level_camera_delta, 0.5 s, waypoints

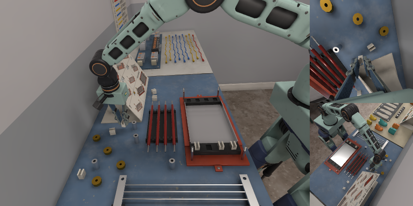R -174 502 606, 4 98 17, -98 0 22, 16. Base. Camera 564, -5 57 82, 100 8 0

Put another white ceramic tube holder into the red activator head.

R598469456499500499492 B500500500
